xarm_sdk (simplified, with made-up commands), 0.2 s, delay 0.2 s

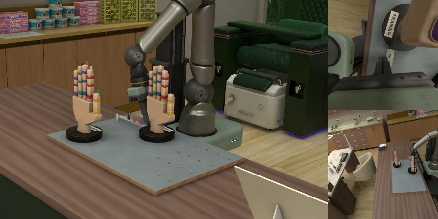R 67 -294 46, 25 6 -97, 24 -97 0, 1. Base. Camera 1435 -1541 670, -68 66 -30, 69 72 3
arm.set_servo_cartesian([66.9, -293.9, 45.9, -179.9, -14.8, 13.9])
arm.set_gripper_position(10)
base.move(0.0, 0.0, 0.0)

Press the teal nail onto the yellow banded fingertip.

arm.set_servo_cartesian([66.8, -294.3, 51.4, -180.0, -14.8, 13.9])
arm.set_gripper_position(3)
